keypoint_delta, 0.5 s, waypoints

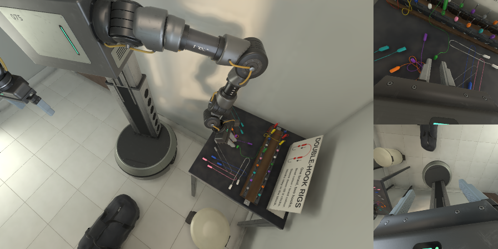R -532 500 355, 0 100 0, -97 0 25, 110. L 215 863 381, 59 77 -23, -36 -1 -93, 23. Base. Camera 1689, -2 87 49, 100 3 0

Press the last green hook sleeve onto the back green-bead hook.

R500500500 L504546499535461487535461487 B500500500
